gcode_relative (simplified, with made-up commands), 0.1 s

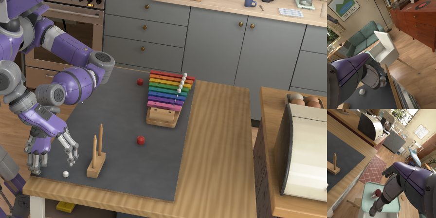R 388 -434 1097, 0 0 -100, 100 0 0, 96, tips 15 -12 123, 21 106 124, 4 106 125, -13 107 122. L 279 -257 906, 0 0 -100, -11 99 0, 9, tips 15 -35 124, 24 -58 126, 6 -60 125, -10 -40 65. Base. Camera 723 -1346 1767, -7 88 -48, 98 14 12

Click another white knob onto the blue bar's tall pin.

T2 G91 G1 X4.4 Y8.2 Z10.2 A-0.1 B0.5 C1.0 S0.0
T2 M100 (ring) 0.0 -0.1 -1.3
